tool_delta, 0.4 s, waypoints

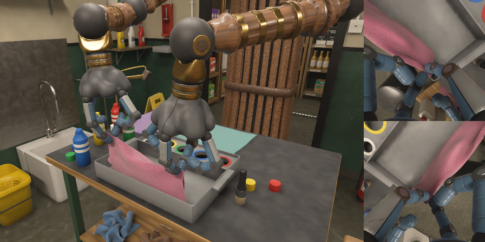R -182 280 609, 10 99 -7, -56 0 -83, 1, tips 0 1 172, 34 0 132, 1 21 181, -34 0 132. L -10 312 488, -10 99 7, 57 0 82, 0, tips 0 16 182, 35 0 132, 0 -3 172, -34 0 132. Base. Camera 428, 0 37 93, 100 0 0

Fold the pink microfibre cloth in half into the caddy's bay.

R500503501500500500499t500503498i500500501m499487494r500500501 L499487503500500500500t500488494i500500500m500507496r500500501 B500500500
